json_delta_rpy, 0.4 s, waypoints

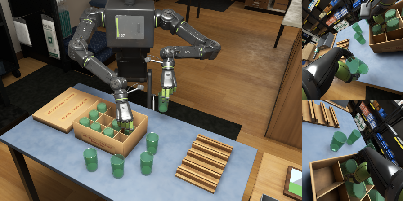R 644 7 96, 0 3 -100, 96 26 1, 35, tips 15 12 124, 15 78 125, 7 45 63, -10 42 56, -22 42 51. L 485 185 175, -1 2 -100, -100 -2 1, 49, tips 15 -14 124, 24 -79 125, 6 -78 125, -9 -40 58, -21 -40 53. Base. Camera 1606 72 981, -80 3 -60, 2 100 3

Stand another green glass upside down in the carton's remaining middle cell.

{"right": {"position": {"x": -6.9, "y": -4.6, "z": 51.2}, "rotation": {"roll": -0.6, "pitch": 0.0, "yaw": -0.7}, "grip": 0.43, "thumb": {"thumb_x": 0.0, "thumb_y": -4.2, "thumb_z": 0.0}, "index": {"index_x": 0.0, "index_y": 7.3, "index_z": 0.0}, "middle": {"middle_x": 0.0, "middle_y": -1.0, "middle_z": 7.4}, "ring": {"ring_x": 0.0, "ring_y": -1.0, "ring_z": 6.0}, "little": {"little_x": 0.8, "little_y": -2.6, "little_z": 5.7}}, "left": {"position": {"x": -1.0, "y": -6.0, "z": 33.1}, "rotation": {"roll": -0.7, "pitch": 0.2, "yaw": 0.0}, "grip": 0.36, "thumb": {"thumb_x": 2.0, "thumb_y": -25.7, "thumb_z": -4.9}, "index": {"index_x": -1.5, "index_y": 14.3, "index_z": -2.1}, "middle": {"middle_x": -0.1, "middle_y": 12.6, "middle_z": -3.1}, "ring": {"ring_x": -0.1, "ring_y": -0.1, "ring_z": -0.3}, "little": {"little_x": 0.2, "little_y": -0.6, "little_z": -1.4}}}
